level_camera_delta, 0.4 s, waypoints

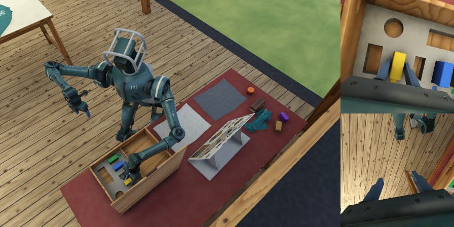R -611 1294 901, 1 100 -1, 94 -1 -34, 76. L -292 1442 505, -27 94 -22, -64 0 77, 37. Base. Camera 1485, -3 82 57, 100 3 0

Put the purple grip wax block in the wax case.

L505482505500500500500
